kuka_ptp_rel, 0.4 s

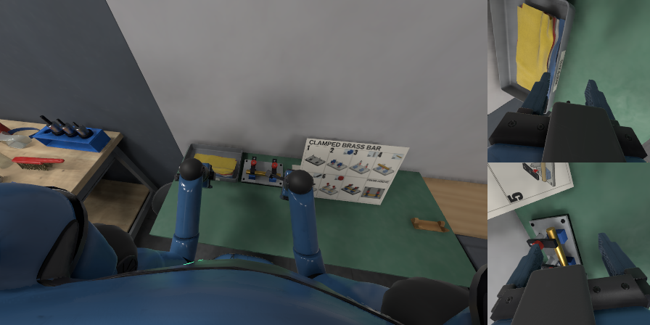R joints -19 0 131 -8 -107 110, 458 -120 984, 42 0 -91, -90 9 -42, 92. L joints 1 -4 134 0 -108 -86, 445 220 974, 37 0 -93, -92 -8 -37, 58. Torso joints 705. Base. Head 9 54. Camera 102 11 1621, 57 9 -81, 15 -99 0

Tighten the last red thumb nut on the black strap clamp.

END
